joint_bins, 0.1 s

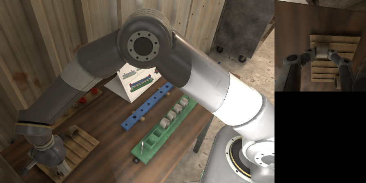R joints -9 51 19 88 -35 52 31, 629 226 41, 0 0 -100, 99 -14 0, 1, tips 0 -13 176, 30 125 157, 0 11 178, -30 125 157. Torso joints 815. Base. Camera 217 410 816, 32 -62 -72, -88 -47 2

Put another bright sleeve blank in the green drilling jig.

128 128 128 128 128 128 128 0 128 129 128 128 128 128 128 127 128 128 128 128 128 128 128 128
